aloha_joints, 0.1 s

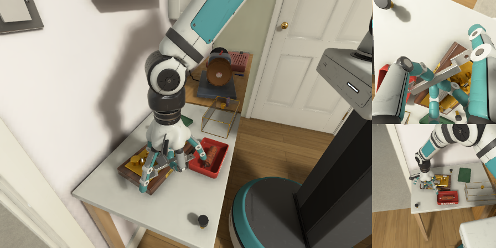R joints -31 52 88 0 40 71, 567 306 77, 0 0 -100, 76 -65 0, 11, tips 0 -14 132, 91 -30 144, 7 11 132, -8 11 132, -91 -30 144. Torso joints 720. Camera 446 606 443, 20 -78 -59, -96 -27 2
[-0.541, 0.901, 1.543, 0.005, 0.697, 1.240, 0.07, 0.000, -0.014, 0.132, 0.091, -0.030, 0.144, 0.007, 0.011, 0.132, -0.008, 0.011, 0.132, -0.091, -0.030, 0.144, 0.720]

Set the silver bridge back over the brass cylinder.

[-0.464, 0.911, 1.486, 0.003, 0.747, 0.933, 0.00, 0.000, -0.008, 0.128, 0.090, -0.030, 0.145, 0.005, 0.006, 0.128, -0.006, 0.006, 0.130, -0.089, -0.029, 0.145, 0.720]
